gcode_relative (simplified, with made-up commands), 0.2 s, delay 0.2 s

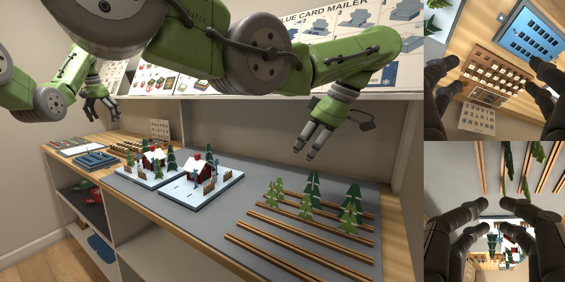R 574 -328 168, 0 41 -91, -100 0 0, 13, tips 18 -14 147, 18 14 146, -18 14 146, -18 -14 147. L 412 464 235, 17 13 -98, -53 85 2, 85, tips 18 50 147, 18 -51 146, -18 -51 146, -18 51 146. Base. Camera 36 -446 348, 75 61 -27, 62 -78 -5

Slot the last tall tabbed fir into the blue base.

T1 G91 G1 X0.0 Y0.5 Z0.2 A0.0 B0.0 C0.0 S13.0
T2 G91 G1 X-0.1 Y0.5 Z-0.2 A0.0 B0.0 C0.0 S84.5
